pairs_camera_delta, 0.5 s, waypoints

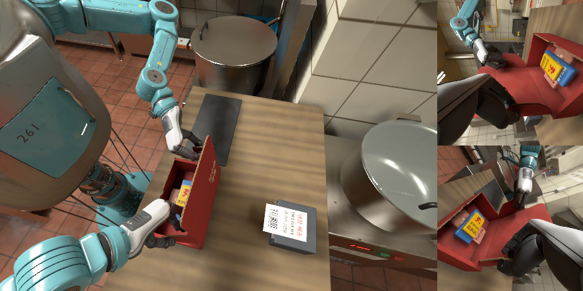R -92 185 435, 43 56 71, 45 -81 36, 16, tips 14 19 124, 20 48 125, 4 52 124. L -47 23 534, 74 49 47, 6 -74 67, 2, tips 16 -30 123, 20 -43 121, 4 -50 123. Camera 649, -1 -52 -85

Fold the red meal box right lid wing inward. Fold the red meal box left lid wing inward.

R: position x=-3 y=+1 z=+3 rotation rx=+0.2 ry=-1.1 rz=-0.4 grip=-16 thumb thumb_x=+3 thumb_y=+24 thumb_z=-4 index index_x=+0 index_y=-13 index_z=-6 middle middle_x=+1 middle_y=-9 middle_z=-2 | L: position x=-4 y=+0 z=+0 rotation rx=-1.4 ry=+6.2 rz=-2.3 grip=-2 thumb thumb_x=+2 thumb_y=-17 thumb_z=-4 index index_x=+0 index_y=+9 index_z=-2 middle middle_x=+1 middle_y=+8 middle_z=-1
